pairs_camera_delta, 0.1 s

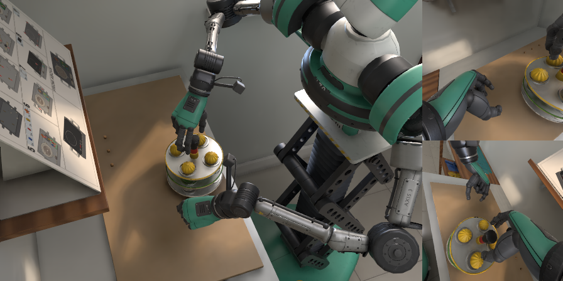R -48 -5 1257, -1 63 78, -51 66 -55, 69, tips 15 6 125, 24 90 126, 6 89 125, -10 40 66, -22 40 59. L -42 184 1202, -7 26 96, 99 -11 10, 28, tips 15 -17 124, 15 -76 125, 6 -44 74, -10 -40 66, -21 -39 59. Base. Camera 1152, 0 -64 -77

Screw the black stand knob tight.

R: position x=+0 y=+0 z=-1 rotation rx=-0.4 ry=-16.3 rz=-20.3 grip=-20 thumb thumb_x=+0 thumb_y=+11 thumb_z=+0 index index_x=+0 index_y=-10 index_z=+0 middle middle_x=+0 middle_y=-12 middle_z=+0 little little_x=+0 little_y=+0 little_z=+0 | L: position x=+0 y=+1 z=+0 grip=-1 thumb thumb_x=+0 thumb_y=+0 thumb_z=+0 middle middle_x=-1 middle_y=+0 middle_z=+0 ring ring_x=+0 ring_y=+0 ring_z=+0 little little_x=+1 little_y=+0 little_z=-1 | base forward=+0 left=+0 turn_left=+0.0
